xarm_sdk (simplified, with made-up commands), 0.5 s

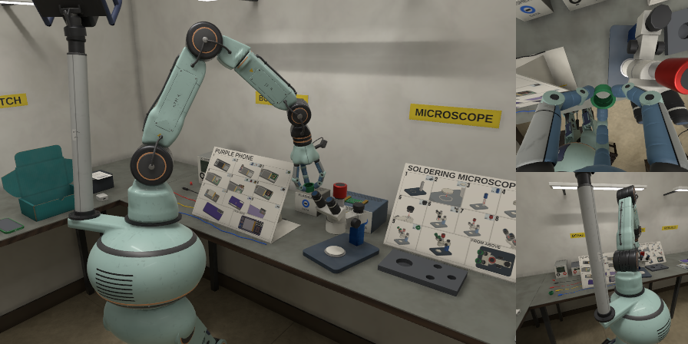R 248 -409 234, 15 -12 -98, -90 -44 -9, 29, tips 0 -21 146, 20 12 145, -20 12 146. Base. Camera -991 -649 686, 90 30 -31, 32 -95 -1
arm.set_servo_cartesian([247.8, -408.7, 233.6, -175.0, -9.9, -64.9])
arm.set_gripper_position(176)
arm.move_thumb(0.0, -20.7, 145.6)
arm.move_index(20.4, 12.2, 145.2)
arm.move_middle(-20.1, 12.4, 145.8)
base.move(0.0, 0.0, 0.0)

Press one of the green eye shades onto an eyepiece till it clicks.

arm.set_servo_cartesian([151.8, -436.1, 296.6, -156.5, -14.4, -97.8])
arm.set_gripper_position(170)
arm.move_thumb(0.0, 15.4, 120.5)
arm.move_index(-21.7, -12.8, 107.2)
arm.move_middle(22.9, -13.5, 105.9)
base.move(-0.1, -0.2, 0.0)
